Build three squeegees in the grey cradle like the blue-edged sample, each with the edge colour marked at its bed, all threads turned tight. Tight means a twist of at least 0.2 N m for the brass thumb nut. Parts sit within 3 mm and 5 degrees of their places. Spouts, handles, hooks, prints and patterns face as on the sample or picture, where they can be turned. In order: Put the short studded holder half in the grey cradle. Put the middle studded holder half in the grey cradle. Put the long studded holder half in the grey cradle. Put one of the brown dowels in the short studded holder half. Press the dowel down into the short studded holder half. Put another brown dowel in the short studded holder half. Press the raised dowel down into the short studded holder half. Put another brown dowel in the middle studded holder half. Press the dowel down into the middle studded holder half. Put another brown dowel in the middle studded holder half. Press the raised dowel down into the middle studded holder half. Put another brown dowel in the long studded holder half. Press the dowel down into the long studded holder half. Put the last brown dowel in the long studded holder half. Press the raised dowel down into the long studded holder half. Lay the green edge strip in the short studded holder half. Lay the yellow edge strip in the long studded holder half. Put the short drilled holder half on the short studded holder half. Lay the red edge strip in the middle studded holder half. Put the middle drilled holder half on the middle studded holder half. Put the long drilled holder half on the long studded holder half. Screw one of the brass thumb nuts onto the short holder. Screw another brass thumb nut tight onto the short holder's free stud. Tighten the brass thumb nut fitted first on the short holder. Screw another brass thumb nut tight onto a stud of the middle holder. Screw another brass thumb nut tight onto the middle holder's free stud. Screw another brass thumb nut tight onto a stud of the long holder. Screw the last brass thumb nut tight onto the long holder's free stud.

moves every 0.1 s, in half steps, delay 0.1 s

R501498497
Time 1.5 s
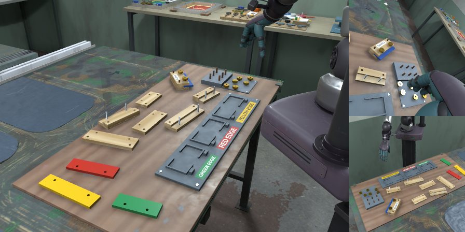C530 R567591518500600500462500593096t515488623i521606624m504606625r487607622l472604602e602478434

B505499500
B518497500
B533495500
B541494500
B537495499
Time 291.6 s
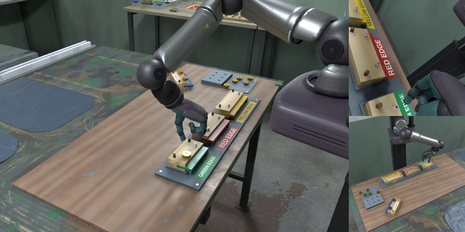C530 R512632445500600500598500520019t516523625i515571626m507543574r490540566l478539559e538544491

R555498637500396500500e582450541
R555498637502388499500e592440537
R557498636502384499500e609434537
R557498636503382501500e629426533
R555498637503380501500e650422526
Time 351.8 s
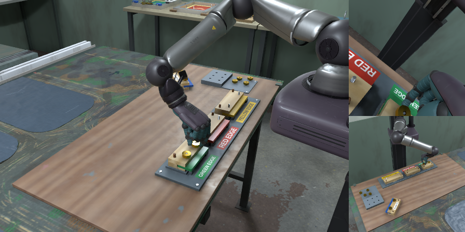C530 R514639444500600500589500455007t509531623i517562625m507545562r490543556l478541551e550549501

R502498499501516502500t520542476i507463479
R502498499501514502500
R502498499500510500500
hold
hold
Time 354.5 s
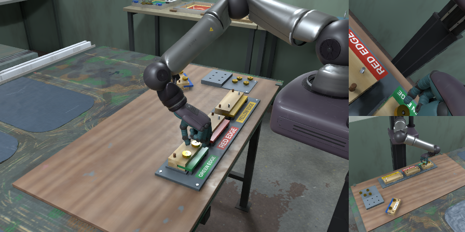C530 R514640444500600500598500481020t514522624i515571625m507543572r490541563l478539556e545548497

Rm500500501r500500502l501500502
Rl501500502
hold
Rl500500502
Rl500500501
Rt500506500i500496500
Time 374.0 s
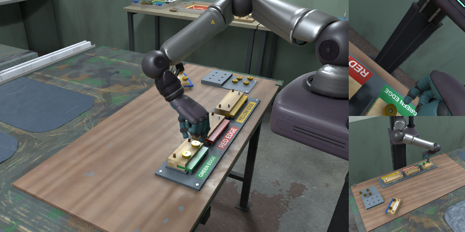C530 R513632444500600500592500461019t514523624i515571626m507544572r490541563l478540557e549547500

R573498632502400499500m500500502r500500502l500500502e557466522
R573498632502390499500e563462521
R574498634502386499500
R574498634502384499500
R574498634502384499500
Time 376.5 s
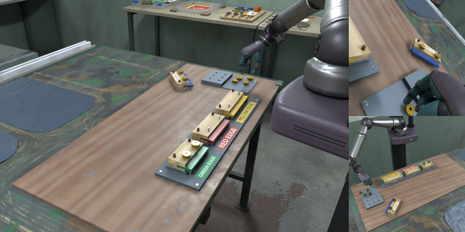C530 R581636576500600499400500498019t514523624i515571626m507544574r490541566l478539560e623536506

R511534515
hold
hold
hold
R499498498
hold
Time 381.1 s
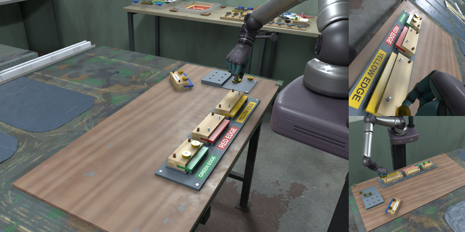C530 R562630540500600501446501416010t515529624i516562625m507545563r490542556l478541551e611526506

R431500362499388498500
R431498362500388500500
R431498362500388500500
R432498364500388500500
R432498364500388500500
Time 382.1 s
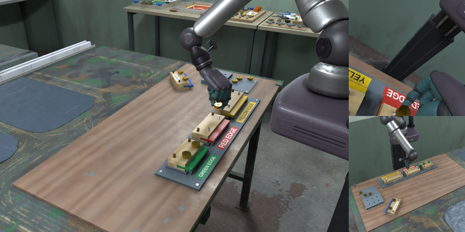C530 R535630486500600500583500444010t515529624i516562625m507545563r490543556l478541551e572517499

R453500405500462500500e426512474
R466502430500480500500
R482502458
hold
hold
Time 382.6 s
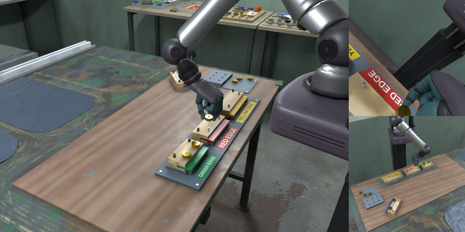C530 R526631467500600501596500471010t515529624i516562625m507545563r490543556l478541551e557518494

R501498497498500501500
hold
hold
R504512500
R508524499
R508530499
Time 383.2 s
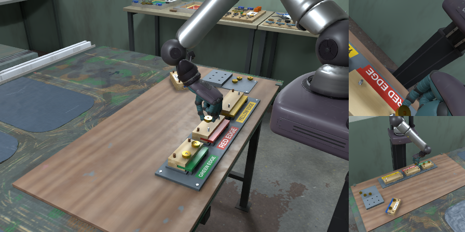C530 R525631466500600500596500471010t515529624i516562625m507545563r490543556l478541551e557519494

R506524500
hold
R502506499
hold
hold
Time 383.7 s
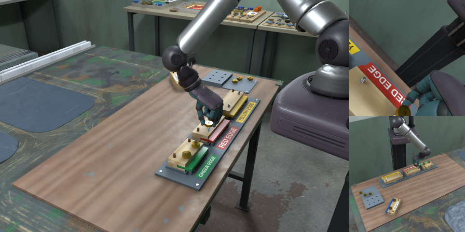C530 R526636466500600500596500471010t515529624i516562625m507545563r490543556l478541551e555521494

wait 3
R504500500
hold
hold
R504500500
R504502500
R504504500
R503506501
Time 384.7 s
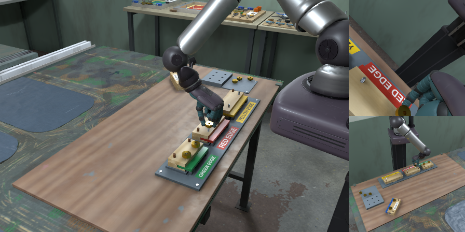C530 R526636466500600500596500471010t515529624i516562625m507545563r490543556l478541551e555521495

R502508499
R502510499
R502512499
R503512501
R503510501
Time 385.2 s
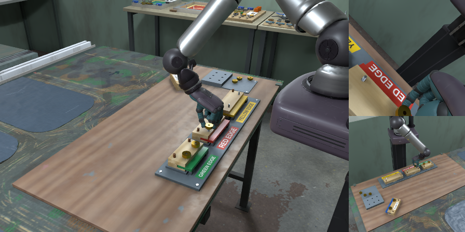C530 R527638466500600500596500471010t515529624i516562625m507545563r490543556l478541551e555523495

hold
hold
R502502499
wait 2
R502502499500524500500t503519495i503482494
R502502499500568500500
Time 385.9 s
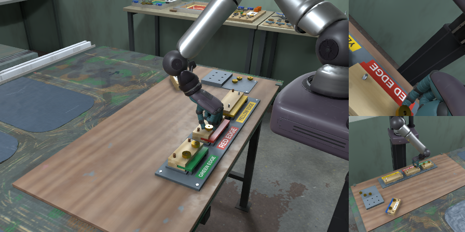C530 R527639466500600500596500471010t515529624i516562625m507545563r490543556l478541551e554524495

R503502501500610500500
R503502501500636500500
R503502501500646500500
R501502502500648500500
R501502502498650501500
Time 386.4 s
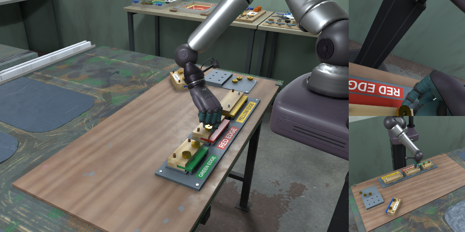C530 R527639466500600501549501413010t514529624i516562625m507545563r490543556l478541551e566523501

R501502502498650501500t505519494
R501502502498652501500
R503502501500652500500
R503502501500652500500
R503502501500650500500
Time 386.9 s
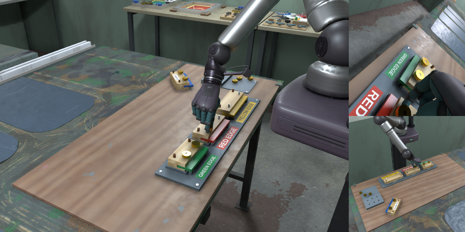C530 R526639466500600500451500413009t516529624i516562625m507545563r490543556l478541551e587519504

R503502501501650502500
R503502501501650502500
R504502500501650502500e536562528
R504502500500650500500
R506502500500650500500e468618548
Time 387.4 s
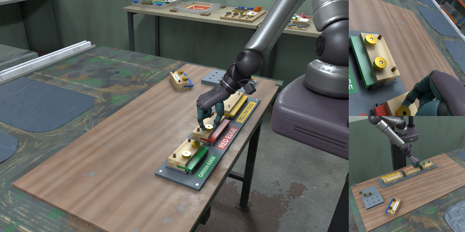C530 R526639466499600500400499496010t516528625i516561625m507545563r490543556l478541551e600520505

R506502500500650500500
R506502500500650500500e394652538
R506502500501650497500
R506502498501650497500
R506504498501650497500e352580484
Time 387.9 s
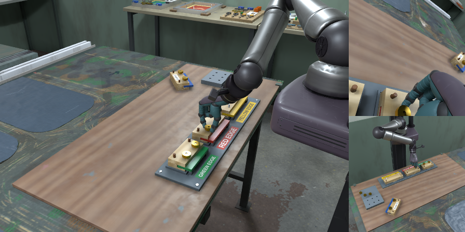C530 R526639467499600499445500584010t516528625i516561625m507545563r490543556l478541551e588545512

R506504498503650497500e349512466
R505502496503650497500e359456453
R503502497503650497500e387432452
R503500497501650497500e421434457
R501500497500650500500
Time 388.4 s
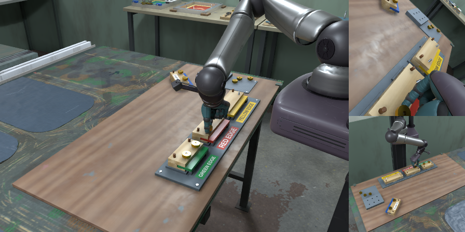C530 R526639467499600500542500591010t517528625i516561625m507545563r490543556l478541551e561549506

R501502497500652500500
R501502497500652500500
R502502499499652498500
R502502499497650499500e567532530
R500502500498650501500
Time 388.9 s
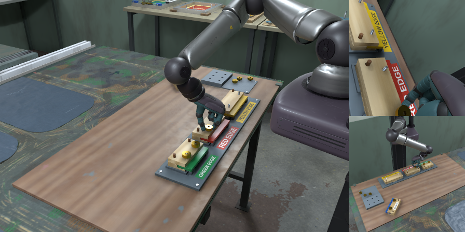C530 R527639466499600501599500511010t516528624i516561625m507545563r490543556l478541551e560546506

R501502502498650501500e598530533
R501502502500650500500
R501502502497626499500
R501502502498584501500
hold
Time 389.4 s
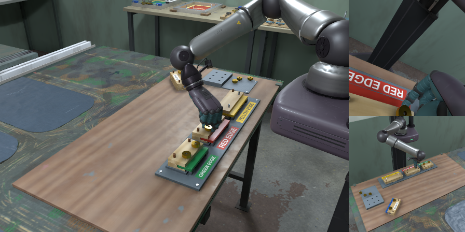C530 R526639466500600500566500425010t515529624i516562625m507545563r490543556l478541551e578551512

hold
R501502502500506500500
hold
R502498499500500500500
hold
Rt505520494
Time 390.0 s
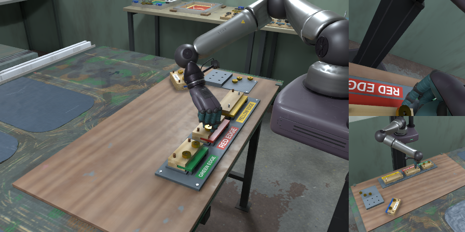C530 R526639466500600500556500417010t515529624i516562625m507545563r490543556l478541551e583551513

R502500499
R502498499
hold
hold
hold
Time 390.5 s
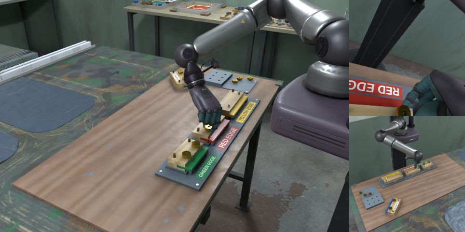C530 R526639466500600500557500418010t516529624i516562626m507545563r490543556l478541551e583551513

Rt504519494i502483494
R503502501500498500500t502509498i501492498
R503504501t500499500i501500500
R503502501500492500500t499498500i500502500
R503498501502480499500t500496500i500504500
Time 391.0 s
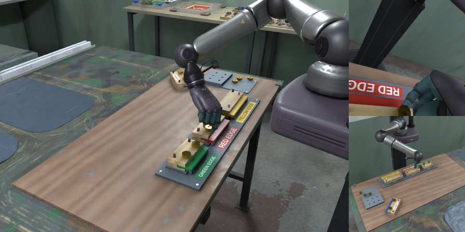C530 R526639466500600500557500418011t516528625i516563626m507545563r490543556l478541551e583551513

R503490501502442499500t500494500i500507500m500499503r500498502l500499502
R500482500501402502500t499496500i499507500m500499506r500499504l501497503
R499480498500370500500i499503500r500498507l501498505e406480477
R501484497500356500500t499500500m499500506
R501488497502350499500m499500505r500500504l500500503
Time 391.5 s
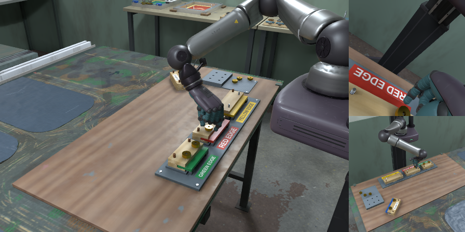C530 R527638467499600500587501450020t515523625i515571626m507544568r490542560l479539554e573548511

R502494499502350499500m500500502r500500502
R501496497502348499500m500500502r500500502l500500502e434470467
R502496499502348499500m500500502
R502498499502348499500r500500502l500500502
R500496500502350499500r500499501e484452478
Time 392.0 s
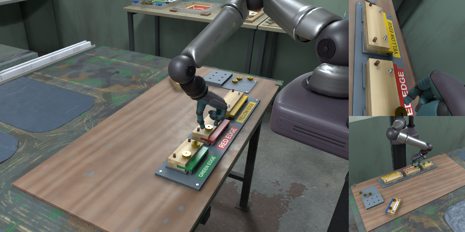C530 R527637467499600500587501550019t515523625i515571626m506544573r490541565l478539558e558542504

R501498497502350499500m500500501r500499501
R501498497502350499500e522442491
R502498499502350499500
R504498498502348499500e572428502
R503496497500348500500
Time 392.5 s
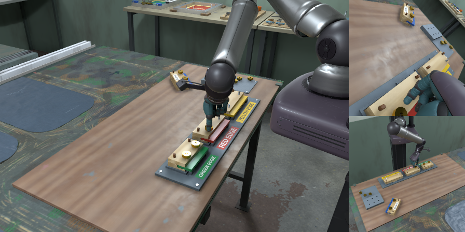C530 R526636467500600500501500600019t515523625i515571626m506543574r490540566l478539560e559531501

R503496497500348500500e619420500
R503496497501348502500
R503498497501348502500
R506498498501348502500e631448486
R508498499500348500500
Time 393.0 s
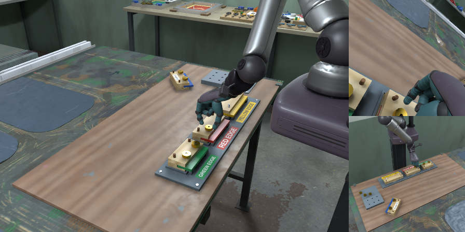C530 R525636466500600500414500550019t515523625i515571626m506543574r490540566l478539560e580515501

R510500502502348499500
R511500506502348499500
R510500509502350499500e569566534
R508500510500350500500e530580540
R504498509500350500500e487580540
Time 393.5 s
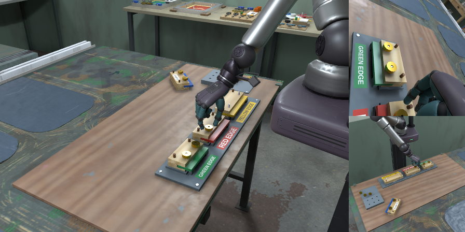C530 R526636465500600501414500450019t515523625i515571626m506543574r490540566l478539560e599516502

R500498506498350501500
R500500504499350498500
R499506503499350498500
R496512502499350498500
R496518500499356498500
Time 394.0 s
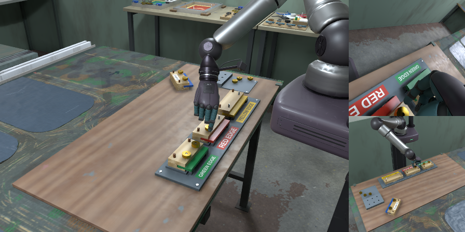C530 R527637466499600501500501400019t515523625i515571626m506543574r490540566l478539560e590529509

R496514500499396498500
R496508500499440498500
hold
hold
hold
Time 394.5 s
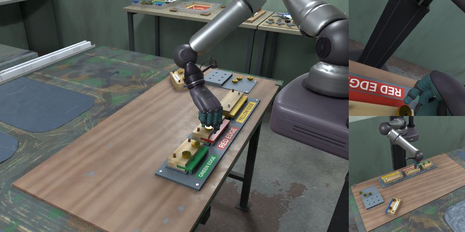C530 R527639466499600500562500422019t515523625i515571626m506543574r490540566l478539560e573534508

hold
Rt500506500i500493500
hold
Ri500493500
Rt500505500i501495500
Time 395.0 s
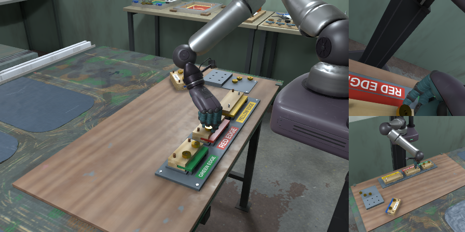C530 R526639467500600500563500422012t515528625i515566626m506543574r490540566l478539560e573535508

Rt500505500i500498499
Rt500504499i501492498
Rt501511496i502485495m500500497r500500498l501501498
Rt501517494i503479493r500500497
R502500499500524500500t501518494i503479493m500500497r500500497l501501497
R502498499500564500500m500500497r500500497
R502498499500602500500m500500497r500500497l500500498
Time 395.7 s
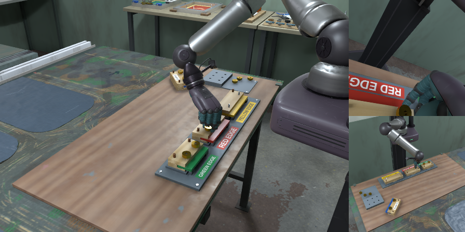C530 R526639466500600500561500421009t515529624i515563626m506544571r490540563l479540557e573535508

R502498499500626500500t502519494m500500497r500500497l500500498e610482510
R502500499500636500500m500500497r500500497l500500498
R500500500500638500500
R500498500501640502500t504519494m500500497r500501497l500501498
R500498500499640503500
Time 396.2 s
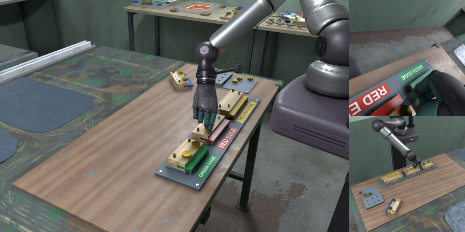C530 R526639466500600500485501401009t514529624i515563626m507544567r490540559l479540554e592531509

R500498500499640503500m500500497l500501498
R500500500499640503500r499501499l500501498
R500498500501638502500
R500498500501636502500t503519494i503481493m500501499r500501499e437450474
R502498499501636502500
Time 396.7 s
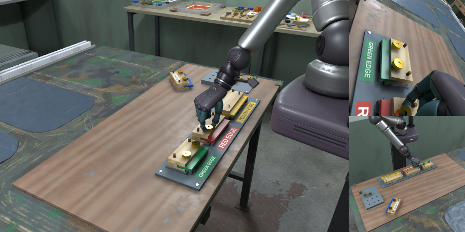C530 R526640466500600499410500456009t515529624i515562626m507544564r490542557l478542551e598518504

R503500501502636499500
R504500500502636499500e392530506
R504500500501636497500
R506500500501636497500e385574511
R506500500503636497500
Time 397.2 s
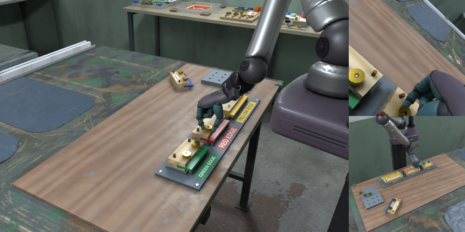C530 R525639466499600499412499547010t515528624i515561625m507545563r490542556l478542551e581519503

R506500498503638497500e391590504
R505500496501638497500
R504500494501638497500e424588499
R504500494499638498500
R501500493499638498500e462576503
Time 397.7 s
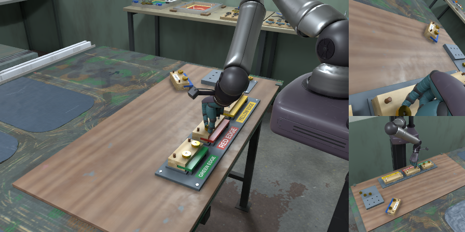C530 R526640467499600500487500599010t515528624i515561625m507545563r490542556l478542551e561535503

R502500495499638498500e471544497
R502500495499638498500
R500500496499638498500
R500500496500640500500
R501500497498640501500
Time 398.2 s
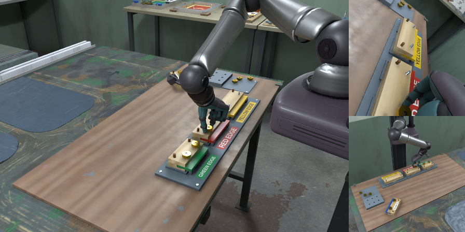C530 R526640467500600500574500568010t515529624i515562625m507545563r490542556l478542551e556545504

R501500497498638501500
R501500497498638501500
R500500500500638500500e580528531
R500500500500638500500
R500500500498638501500
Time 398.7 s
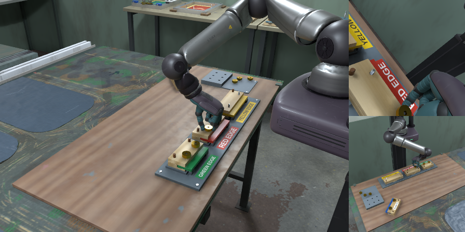C530 R526640466500600501598501478010t515529624i515562626m507545563r490542556l478542551e566550509

R500500500498638501500
R500500500498616501500
R500498500500576500500
hold
hold
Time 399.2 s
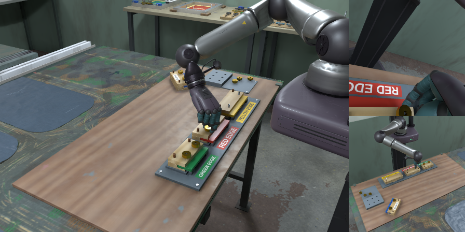C530 R526640466500600500548500412010t515529624i515562626m507545563r490542556l478542551e585552513

hold
R503500501
Rt502515496i502486496r499501500
R503500501501496502500t501505499i501495499r500501500
R502500499501494502500t500499500i500501500r500499500e500508500
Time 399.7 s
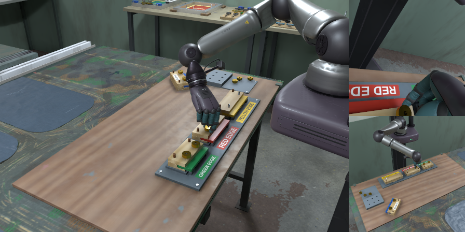C530 R526640466500600500542500409010t515529624i515563626m507545563r490542556l478542551e587552513

R502498499500490500500t500496500i500502500r500499500
R502496499500478500500t500494500i500504499
R502488499500438500500t500493500i500507499m500498503r500500503l500498504
R501482497500396500500t500497500m500498505r500499504l500499503
R499480498500364500500i500503500m500500506r500499507l501498506
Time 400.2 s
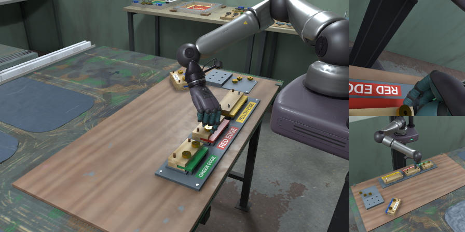C530 R526639466500600500553500415018t515523624i515568625m507544564r490542557l478541552e585553513

R499484498502348499500t500501500m500500506l500500503e383476469
R499488498502342499500i500499500m499500506r500500504l500500503e392476465
R501492497502340499500r500500502l500500502e410474466
R502494499502340499500m500500502r500500502e425468466
R502498499502342499500m500501501
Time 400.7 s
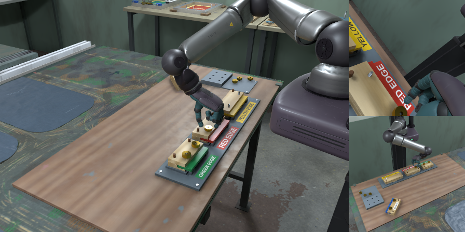C530 R526636466499600500600501500019t515523624i515571625m506543573r490541564l478540558e564548508

R502498499502342499500l501500501
R502498499502342499500m500500501e481450480
R501498497502342499500m500500501l500499501
R501498497502342499500
R501496497502342499500e544428497
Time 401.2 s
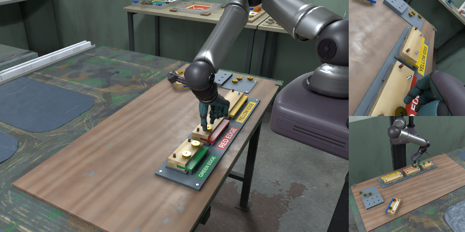C530 R526636466499600500546501589019t515523624i515571625m506543574r490540566l479539559e557539503

R504496498502340499500
R503496497502340499500e599418504
R503498497500340500500
R503498497501342502500
R505498496501342502500e642424486
